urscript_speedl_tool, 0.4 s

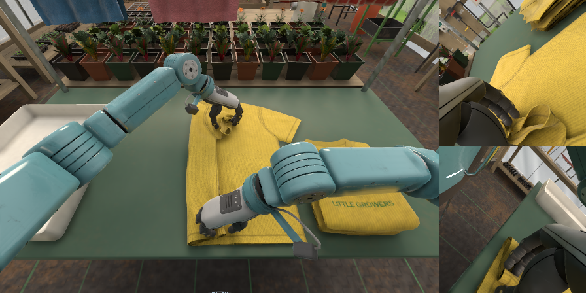R 5 415 119, 0 100 0, -100 0 0, 25, tips 15 27 124, 21 67 125, 4 66 126. L 18 410 440, 0 100 5, -96 2 -28, 42, tips 15 -18 124, 21 -75 125, 4 -75 125. Base. Head 0 50. Camera 435, 0 77 64, 100 0 0

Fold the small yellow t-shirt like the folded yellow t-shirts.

speedl(in_tool([0.001, -0.001, -0.001, 0.00, 0.00, 0.00]), a=5) # right
rq_move(208) # right
set_thumb([0.000, 0.010, 0.000]) # right
set_index([0.000, -0.007, 0.000]) # right
set_middle([0.000, -0.017, -0.003]) # right
speedl(in_tool([0.000, 0.000, 0.000, 0.00, 0.00, 0.00]), a=5) # left
rq_move(168) # left
set_thumb([0.000, -0.016, 0.000]) # left
set_index([0.000, 0.013, 0.000]) # left
set_middle([0.000, 0.013, 0.000]) # left
set_base([0.000, 0.000, 0.000])
set_head([0.00, 0.00])
